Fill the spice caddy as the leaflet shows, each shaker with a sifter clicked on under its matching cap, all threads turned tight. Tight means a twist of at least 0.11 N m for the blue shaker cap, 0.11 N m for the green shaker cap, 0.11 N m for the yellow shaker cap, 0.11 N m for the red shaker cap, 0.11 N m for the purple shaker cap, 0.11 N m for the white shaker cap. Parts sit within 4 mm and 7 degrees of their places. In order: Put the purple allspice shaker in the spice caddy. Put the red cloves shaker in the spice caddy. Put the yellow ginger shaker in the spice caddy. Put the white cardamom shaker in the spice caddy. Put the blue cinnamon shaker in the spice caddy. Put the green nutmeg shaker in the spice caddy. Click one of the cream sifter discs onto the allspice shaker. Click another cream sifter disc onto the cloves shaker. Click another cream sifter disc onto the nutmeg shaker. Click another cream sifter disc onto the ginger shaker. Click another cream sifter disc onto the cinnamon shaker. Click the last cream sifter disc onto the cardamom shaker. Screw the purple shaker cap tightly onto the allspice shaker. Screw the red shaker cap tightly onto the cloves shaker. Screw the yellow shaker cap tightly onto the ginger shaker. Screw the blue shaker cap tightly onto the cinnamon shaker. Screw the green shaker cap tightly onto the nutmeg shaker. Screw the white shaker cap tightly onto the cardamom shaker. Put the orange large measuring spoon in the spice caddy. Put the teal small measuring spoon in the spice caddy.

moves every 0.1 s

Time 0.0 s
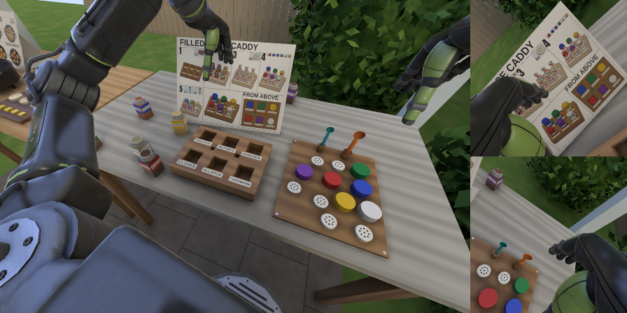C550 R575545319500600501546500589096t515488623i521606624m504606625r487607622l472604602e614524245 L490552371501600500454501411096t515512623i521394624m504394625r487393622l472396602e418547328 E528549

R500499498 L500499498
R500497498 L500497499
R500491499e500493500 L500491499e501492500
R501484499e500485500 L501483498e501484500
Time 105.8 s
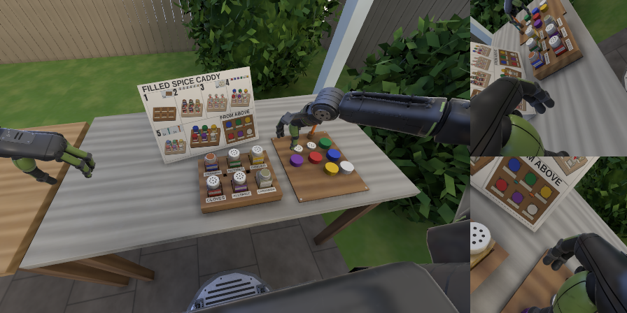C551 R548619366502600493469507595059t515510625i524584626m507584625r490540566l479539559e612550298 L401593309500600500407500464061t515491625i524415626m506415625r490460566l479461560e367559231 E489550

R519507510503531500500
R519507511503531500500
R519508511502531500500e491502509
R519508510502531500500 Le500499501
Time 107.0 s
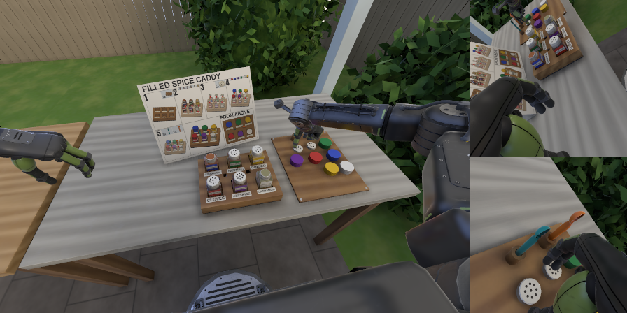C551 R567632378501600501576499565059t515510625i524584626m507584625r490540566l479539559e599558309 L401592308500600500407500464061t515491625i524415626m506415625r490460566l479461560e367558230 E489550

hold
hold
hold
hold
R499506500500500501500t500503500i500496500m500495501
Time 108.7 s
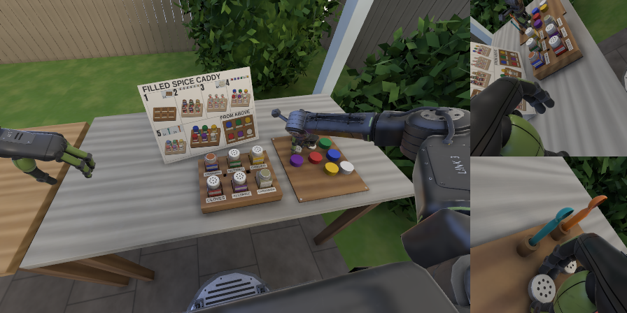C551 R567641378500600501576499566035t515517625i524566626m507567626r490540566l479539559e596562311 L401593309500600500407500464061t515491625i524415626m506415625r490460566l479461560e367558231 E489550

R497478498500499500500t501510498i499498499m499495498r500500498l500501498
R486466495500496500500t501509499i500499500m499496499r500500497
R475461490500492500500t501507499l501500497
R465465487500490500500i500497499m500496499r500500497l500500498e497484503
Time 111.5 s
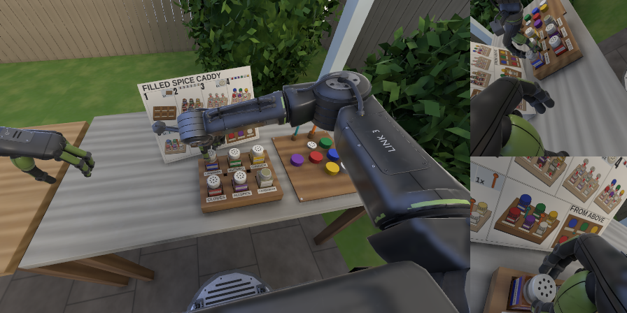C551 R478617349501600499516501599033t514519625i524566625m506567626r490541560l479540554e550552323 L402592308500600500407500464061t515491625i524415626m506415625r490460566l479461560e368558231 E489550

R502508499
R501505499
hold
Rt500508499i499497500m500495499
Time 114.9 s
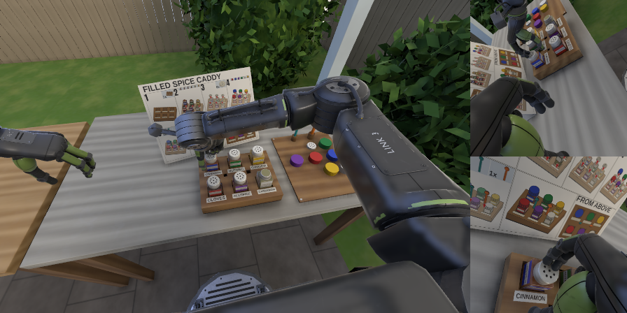C551 R477617342497600493516508598058t515510625i524583626m506583625r490540566l479539560e550554323 L402593309500600500407500464061t515491625i524415626m506415625r490460566l479461560e368558231 E489550

R502496499
R502490499
R502486500
Rm500499499
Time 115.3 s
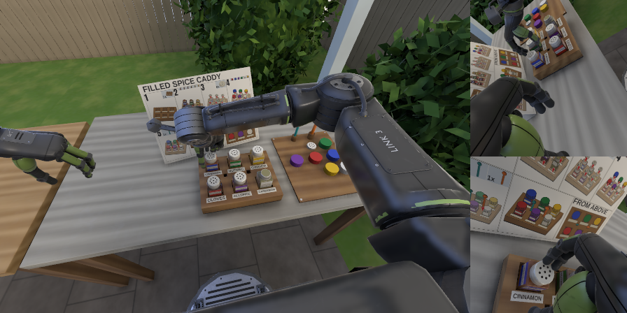C551 R477614342497600492516508598059t515510625i524583626m506584626r490540566l479539560e551552323 L402593308500600500407500464061t515491625i524415626m506415625r490460566l479461560e368558230 E489550

R501497499 L501499499
hold
hold
R514497504500501500500m500501500
R528495509500502500500
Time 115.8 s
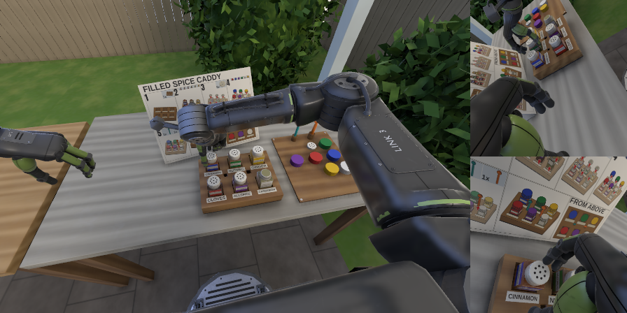C551 R481613343497600492517509598059t515510625i524583626m506583625r490540566l479539560e553552323 L402593309500600500407500464061t515491625i524415626m506415625r490460566l479461560e368558231 E489550

R541494514501504500500
R549496517501506500500e540494496
R552497518501507500500
R552498518501508499500
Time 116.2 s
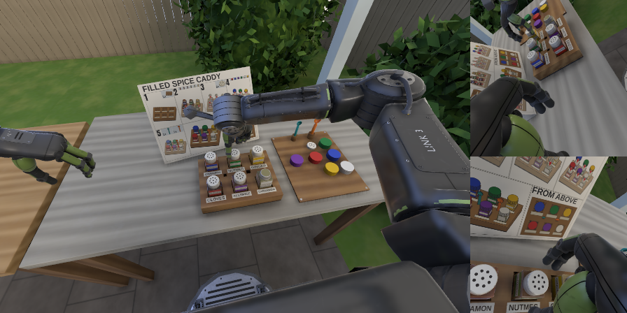C551 R500611351496600494526507596059t515510625i524583626m506584625r490540566l479539560e570550321 L401592308500600500407500464061t515491625i524415626m506415625r490460566l479461560e368558230 E489550

R552499518501508499500
R552500518501507499500e536498488
R552501518501507499500
R553501519501507499500
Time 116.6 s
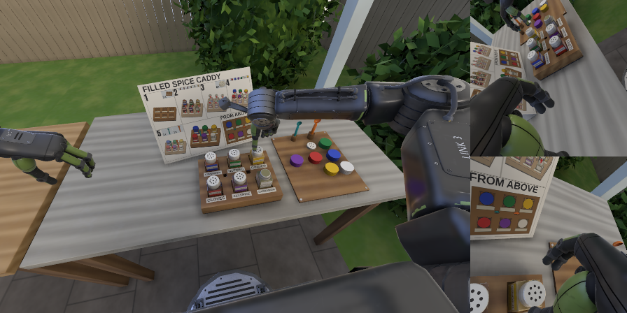C551 R522612359497600495536505593059t515510625i524583626m506584625r490540566l479539560e586550316 L401593309500600500407500464061t515491625i524415626m506415625r490460566l479461560e368558230 E489550

R553503518501507499500
R552504518502507499500e528502484
R552505518502507499500e525501484
R552505519501507499500e523502484
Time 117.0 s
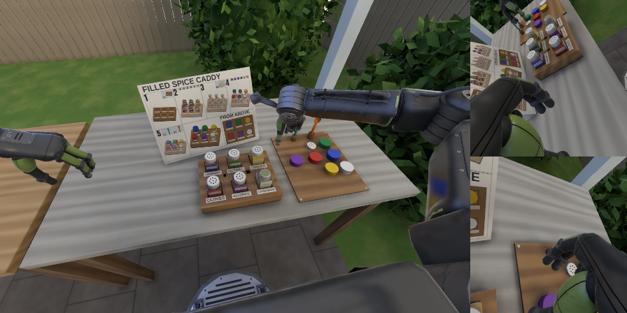C551 R545614368498600498546503589059t515510625i524583626m506584625r490540566l479539560e599551309 L401593308500600500407500464061t515491625i524415626m506415625r490460566l479461560e367558230 E489550

R551507518501507499500e519504486
R551508518501508499500e515504488
R550512518501508499500e513506490
R549515517501507499500e510509491
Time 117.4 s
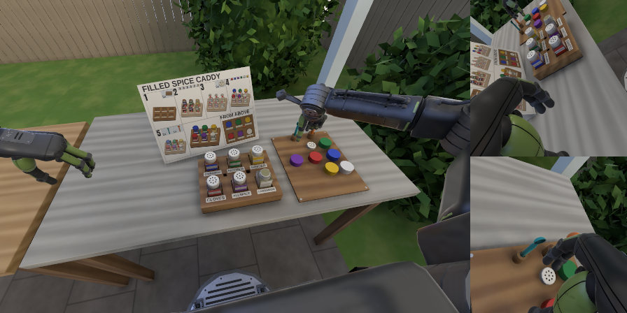C551 R566619376499600498556502583059t515510625i524583626m506584625r490540566l479539560e606553303 L401593309500600500407500464061t515491625i524415626m506415625r490460566l479461560e367559231 E489550

R546519516502507499500e507507494
R542527514502507499500
R528526510502505499500
R515523504501503499500
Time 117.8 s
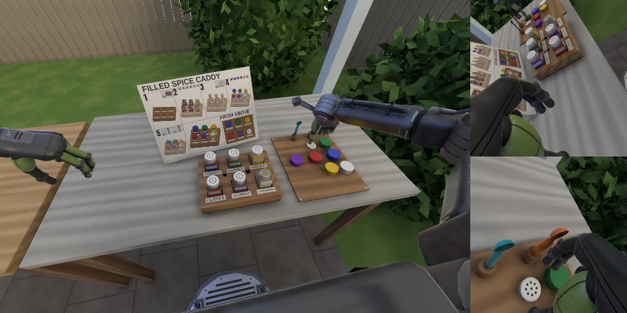C551 R581630382500600500562500578059t515510625i524583626m506584625r490540566l479539560e608557302 L401592309500600500407500464061t515491625i524415626m506415625r490460566l479461560e367558230 E489550

R505513501
R501504500
hold
R500499499500501500500
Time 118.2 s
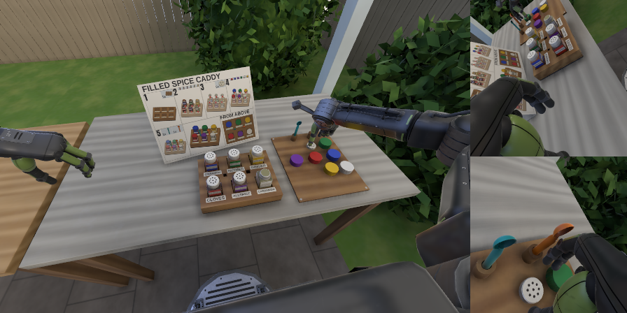C551 R582632383500600501563499578059t515510625i524583626m506584625r490540566l479539560e607558302 L401592309500600500407500464061t515491625i524415626m506415625r490460566l479461560e367558230 E489550

hold
R500499499
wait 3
R499498498
hold
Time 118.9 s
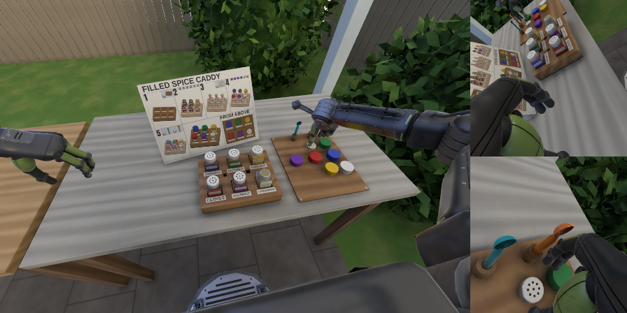C551 R582632382500600500564500577059t515510625i524583626m506584625r490540566l479539560e607558302 L401592309500600500407500464061t515491625i524415626m506415625r490460566l479461560e367558230 E489550

hold
hold
R501505499500499500500t500505500i500495500m500495500
R502512498500498500500
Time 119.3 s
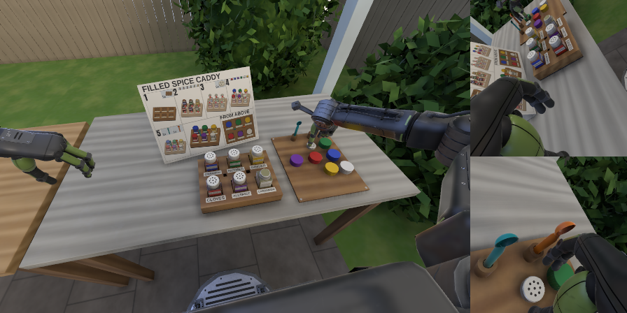C551 R582634382500600500563500578055t515512625i524581626m506582625r490540566l479539560e607559302 L401592309500600500407500464061t515491625i524415626m506415625r490460566l479461560e367558231 E489550

R501516498501498500500i500495500m500495500
R501515500501498500500t500504500i500495500m500495500
R501513500t500504500i500494500m500495500
R501510500t500504500i500494500m500495500
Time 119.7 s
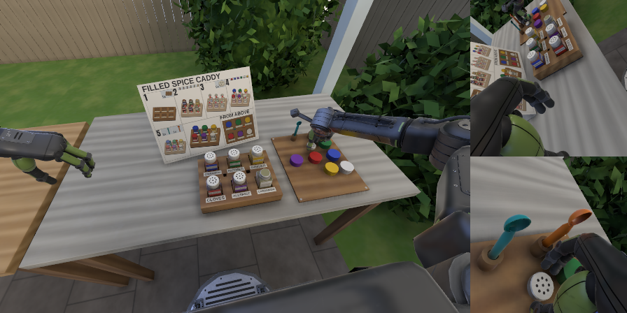C551 R582640382500600501561499579043t515517625i524574626m506575625r490540566l479539560e607562303 L401592309500600500407500464061t515491625i524415626m506415625r490460566l479461560e367558230 E489550

R501506500t500504500i500494500m500495500
Rt500504500i500494500m500495500
Rt500505500i500494500m500495500
Rt500505500i500494500m500495500
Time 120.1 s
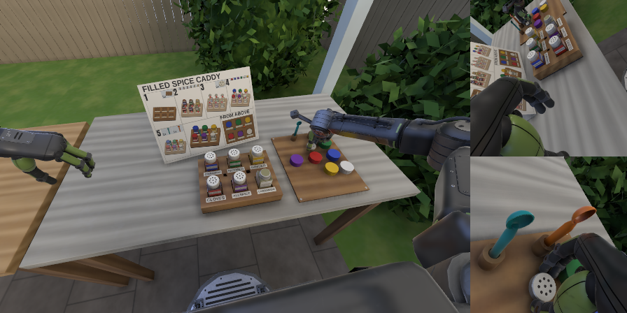C551 R582641383500600501561499579035t515519625i524568626m506570625r490540566l479539560e606562303 L401592309500600500407500464061t515491625i524415626m506415625r490460566l479461560e367558231 E489550

Rt500501500i500499500m500495500
R501499499t500503499i499497499m500499499
R500490499t500508499i499496499m500498499r500500498l500501498
R499479498m500499499r500500497l500500497e502489500
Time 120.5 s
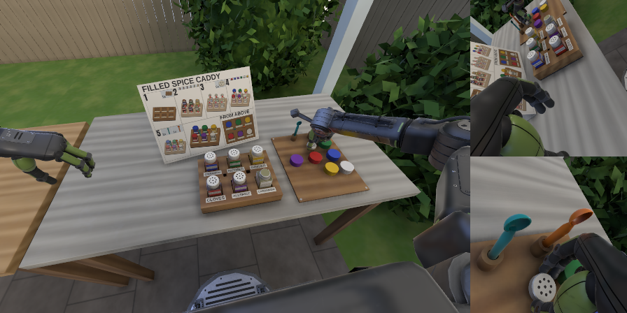C551 R582639382500600501561499579034t515519625i524567626m506569625r490540565l479539559e606562302 L401592309500600500407500464061t515491625i524415626m506415625r490460566l479461560e367558230 E489550

R491470491
R482469482500498500500m500498499r500500497l500500497
R473473475500496500500
R467479470500496500500t501507499i499495499r500500497l501501498
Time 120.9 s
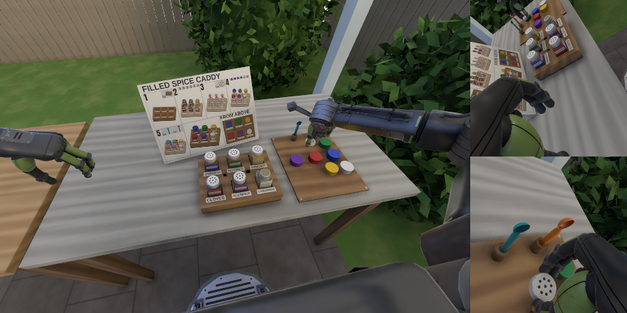C551 R573627375500600501558499581034t515520625i524568626m506569625r490540562l479539556e610556300 L401592309500600500407500464061t515491625i524415626m506415625r490460566l479461560e367558231 E489550

R463484467499495500500
R462486466499495500500r499501498l500501498e498493503
R462487466500495500500
R462488465500495500500
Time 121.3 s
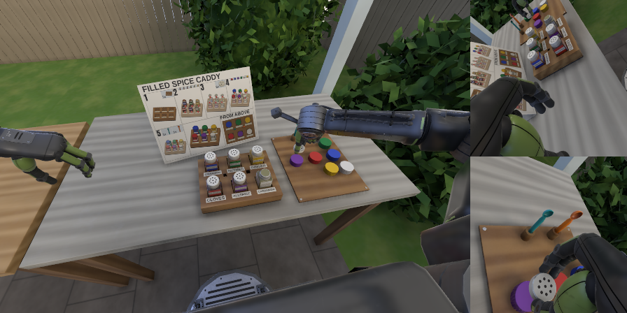C551 R557621360501600502552498585034t515520625i524567626m506569625r490541560l478540554e609554300 L401593309500600500407500464061t515491625i524415626m506415625r490460566l479461560e367558231 E489550

R462488465499494500500
R462489466499495500500
R462490466500495500500e482496515
R462491466500495500500e477495518
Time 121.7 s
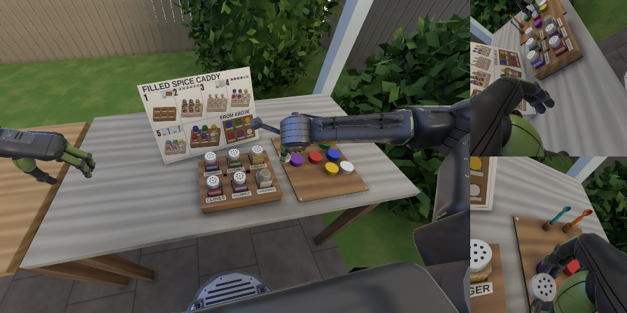C551 R541617345501600502545498589034t515520625i524567626m506569625r490541560l478540554e604554306 L401593309500600500407500464061t515491625i524415626m506415625r490460566l479461560e367558231 E489550

R463491466499495500500e474496519
R465492468499495500500e474500518
R472495473500496500500e475501516
R480499480500497500500e480500511
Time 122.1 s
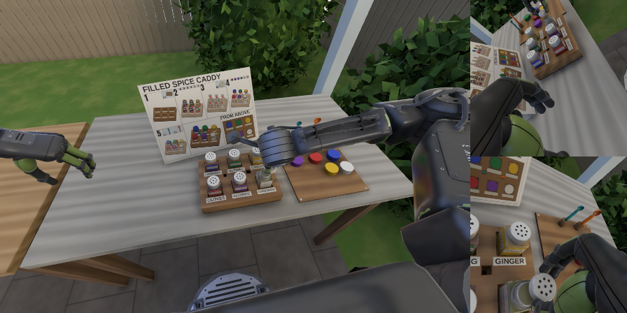C551 R527615333501600502539498592034t515520625i524567626m506569625r490541560l478540554e593554313 L401593309500600500407500464061t515491625i524415626m506415625r490460566l479461560e368559231 E489550

R489499490
hold
R501497499
hold
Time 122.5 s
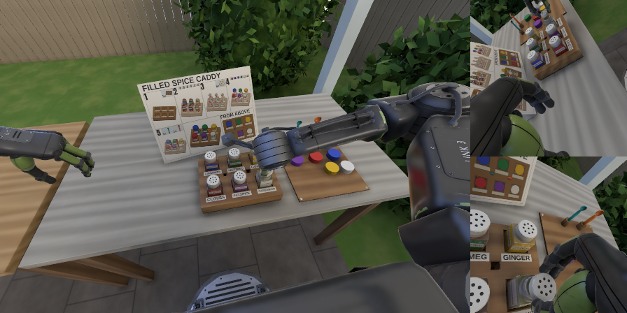C551 R525614331501600501539498592034t515520625i524567626m506569625r490541560l478540554e590552315 L401592309500600500407500464061t515491625i524415626m506415625r490460566l479461560e368558231 E489550

hold
hold
hold
R501500500
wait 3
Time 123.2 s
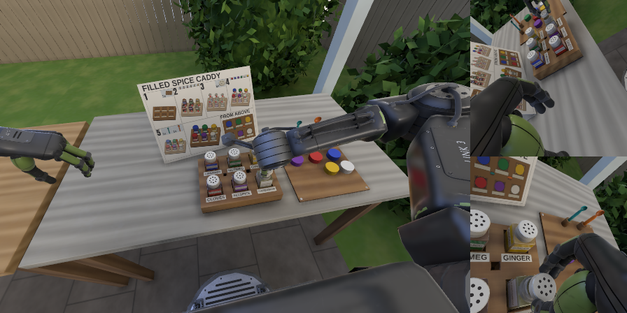C551 R525614332501600501539498592034t515520625i524567626m506569625r490541560l478540554e590552315 L401592309500600500407500464061t515491625i524415626m506415625r490460566l479461560e368558231 E489550

R501503501499500501500
R501506502499500502500
R501508501499500503500
R502509500
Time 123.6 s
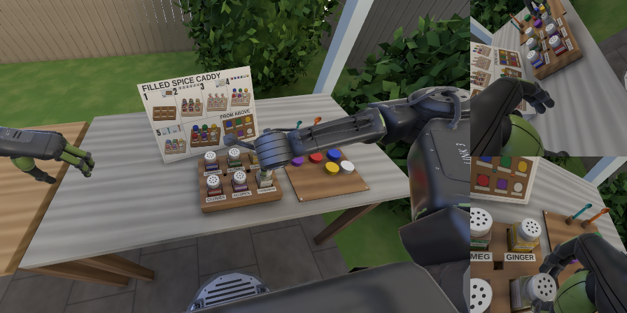C551 R525617332498600500538501592034t515520625i524567626m506569625r490541560l478540554e591553314 L401592309500600500407500464061t515491625i524415626m506415625r490460566l479461560e368558231 E489550

R502509500
R501508499
hold
R501501499
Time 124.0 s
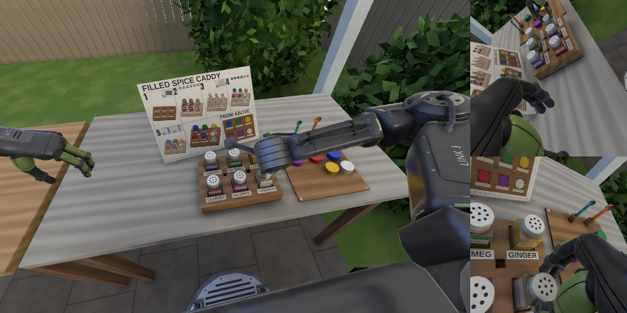C551 R525620332498600500539501592033t515520625i524567626m506569625r490541560l478540554e591555314 L401592309500600500407500464061t515491625i524415626m506415625r490460566l479461560e368558231 E489550

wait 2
Rt501504499i500498499m500499500
R501499499t500501500i500500501m500500501
Rt500498500i500502500m500502500
R501498499t500496500i500504500m500504500
R501496499t500490500i500514499m500511500r500500502l500500501
R501492499t500489500i500517499m500513500r500499503l500500502
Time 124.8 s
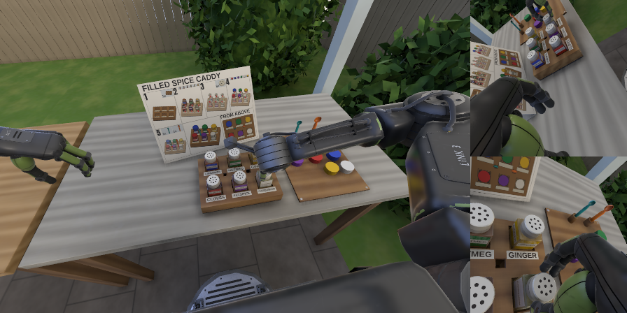C551 R525619332498600500539501592043t515516625i524573626m506574625r490541560l478540554e591555314 L401592309500600500407500464061t515491625i524415626m506415625r490460566l479461560e368558231 E489550

R502488499t500493499i500512499r500498503
R501486498t500498500i500504500r500499503l500500502
R497488491497500501500
R494492483493500502500r500500502l500500502
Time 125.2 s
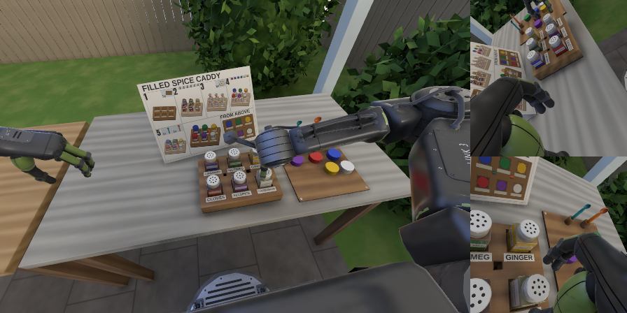C551 R524614331497600498539503592061t515509625i524584626m506584625r490540564l478540556e591553314 L401592309500600500407500464061t515491625i524415626m506415625r490460566l479461560e368558231 E489550

R493498480492500502500r500500502
R494504482492500502500
R497508489t500501500r500501501l501500501e497501502
R500510496r500501501e499503500
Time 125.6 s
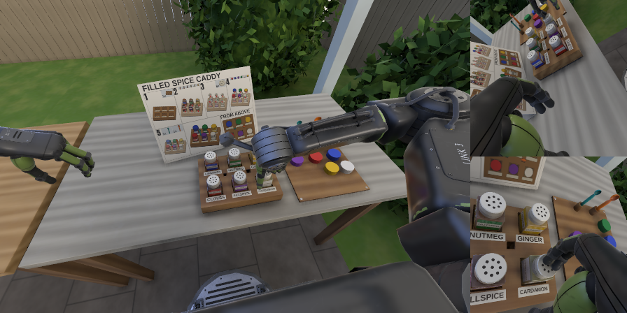C551 R521616324495599488538513591060t515509625i524584626m506584625r490540565l478540558e590554315 L401592309500600500407500464061t515491625i524415626m506415625r490460566l479461560e368558231 E489550

R501510500e499504501
R501514499l500499501
R501517498
R501518497i501503500m500502501
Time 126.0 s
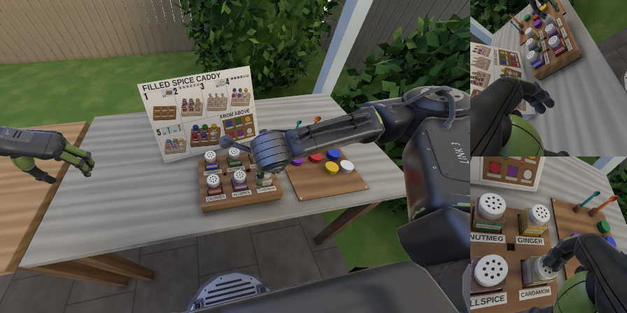C551 R521616326495600492539509592057t515510625i523581625m506582624r490540566l478540559e589554316 L401592309500600500407500464061t515491625i524415626m506415625r490460566l479461560e368558232 E489550

R502518497m501503502
R502516497i501504501m501504502l501500501
R501509497i501505502
R501501497m501506503
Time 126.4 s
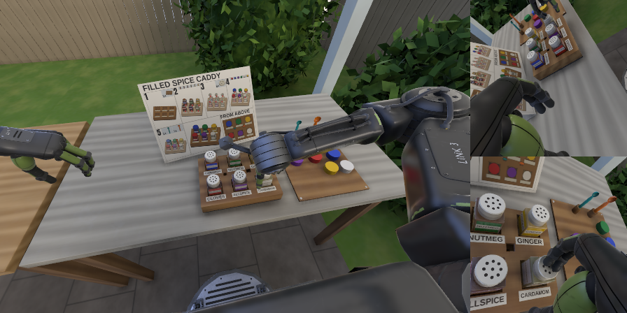C551 R521616325495600493539509592057t515510625i523582625m506582624r490540566l479539560e588554316 L401592309500600500407500464061t515491625i524415626m506415625r490460566l479461560e368558232 E489550

R502493498i501505501
R502487499
R501487499498500501500i501500500m500501500
R501493498i500498500m500498499
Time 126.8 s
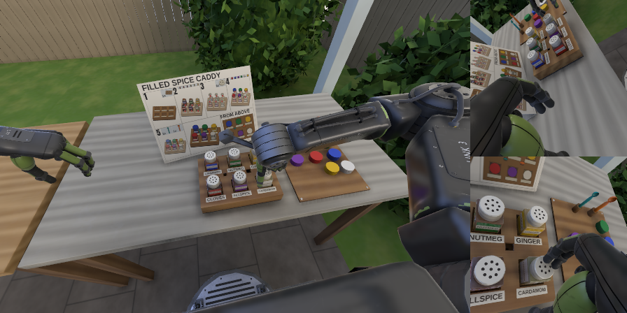C551 R521612324495599488539513591062t515510625i524587626m507587627r490540566l479539560e590552315 L401592309500600500407500464061t515491625i524415626m506415625r490460566l479461560e368558231 E489550

Rm499497499
hold
R502500501500499500500t500495500i499504500m500504500
R510501508500495500500
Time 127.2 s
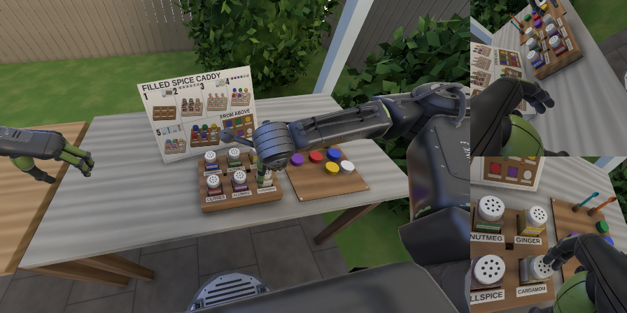C551 R521612324495599488538513592061t515509625i524585626m506585626r490540566l479539560e590552315 L401592309500600500407500464061t515491625i524415626m506415625r490460566l479461560e368558231 E489550

R518502515501489500500
R524505519502481500500
R526508521502473500500
R526509521503470500500
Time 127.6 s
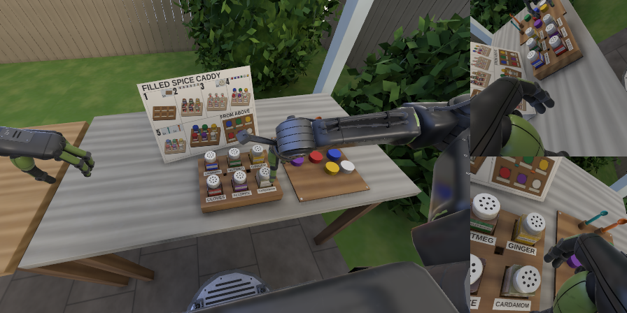C551 R530615332498599489512512599069t515505625i523589626m507589626r490540566l479539560e604553305 L401592309500600500407500464061t515491625i524415626m506415625r490460566l479461560e368558231 E489550

R526509522503470501500
R526510522503470501500
R526511522503470501500e525501470
R525511521503469502500e519499476
